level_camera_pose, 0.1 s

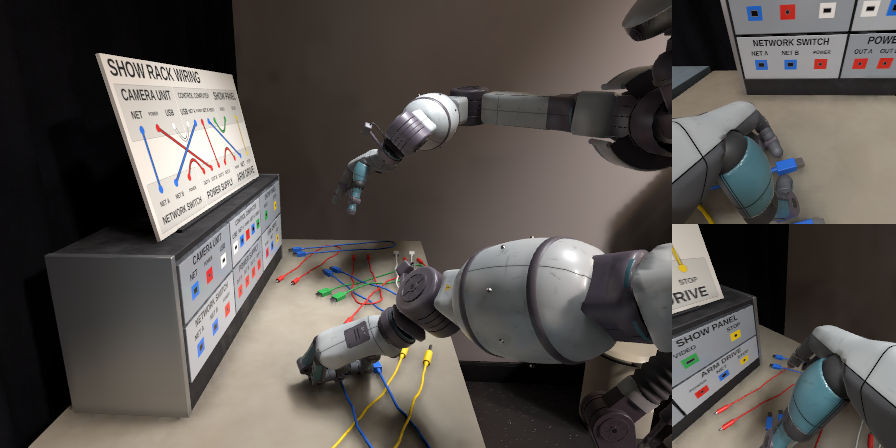R 18 267 1194, -46 88 -13, -28 0 96, 83, tips 21 -14 152, 22 125 154, 8 55 93. L -5 475 720, -12 88 46, 97 1 25, 17, tips 24 -32 133, 25 -84 135, 8 -54 93. Base. Camera 1275, 0 26 97, 100 1 0
R505567549454588487472500596083t500500500i500500500m500500500 L499619430488588546597501525017t500500500i500500500m500500500 B500500500

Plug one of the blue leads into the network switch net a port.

Ri500504498 L499619430488588546597501525013t500497500i500504500
